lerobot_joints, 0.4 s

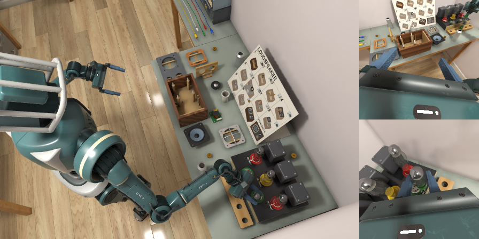R joints -8 38 24 87 -16 -75 -106, 312 -717 149, 1 -83 -55, -100 -1 0, 36. L joints 7 34 -18 139 -126 65 -23, 385 71 304, 48 -74 -48, -88 -43 -21, 110. Torso joints 480. Base. Camera 8 -662 1351, 32 32 -89, 58 -81 -9
{"right_j1.pos": -8.2, "right_j2.pos": 38.1, "right_j3.pos": 23.9, "right_j4.pos": 87.2, "right_j5.pos": -15.5, "right_j6.pos": -75.3, "right_j7.pos": -105.8, "right_grip.pos": 33, "left_j1.pos": 7.3, "left_j2.pos": 33.8, "left_j3.pos": -17.8, "left_j4.pos": 138.8, "left_j5.pos": -125.7, "left_j6.pos": 65.2, "left_j7.pos": -23.2, "left_grip.pos": 100, "t1.pos": 479.6, "forward.pos": 0.0, "left.pos": 0.0, "turn_left.pos": 0.0}

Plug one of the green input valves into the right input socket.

{"right_j1.pos": 10.6, "right_j2.pos": 38.4, "right_j3.pos": 16.4, "right_j4.pos": 69.3, "right_j5.pos": -24.0, "right_j6.pos": -83.2, "right_j7.pos": -97.8, "right_grip.pos": 14, "left_j1.pos": 7.2, "left_j2.pos": 33.8, "left_j3.pos": -17.8, "left_j4.pos": 138.9, "left_j5.pos": -125.6, "left_j6.pos": 65.2, "left_j7.pos": -23.2, "left_grip.pos": 100, "t1.pos": 479.7, "forward.pos": 0.1, "left.pos": 0.0, "turn_left.pos": 0.0}
